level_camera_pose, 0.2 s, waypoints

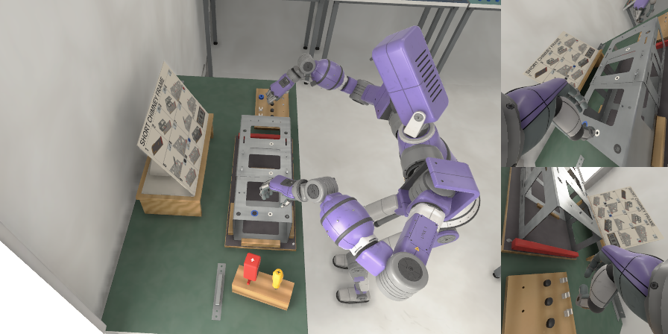R 130 1093 1240, -32 92 22, -72 -9 -69, 7, tips 18 31 107, 18 63 108, 6 43 74, -10 40 66. L 111 991 654, -21 98 1, 72 16 -68, 40, tips 15 -19 124, 21 -75 125, 4 -74 126, -13 -75 121. Base. Camera 1211, 2 78 62, 100 -3 0
R533773560468592522428491431007t500500500i500500500m500500500r500500500 L528748413479598501572516432040t500500500i500500500m500500500r500500500 B500500500

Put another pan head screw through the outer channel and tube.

R538780570468592521428491431007 Lm500499500
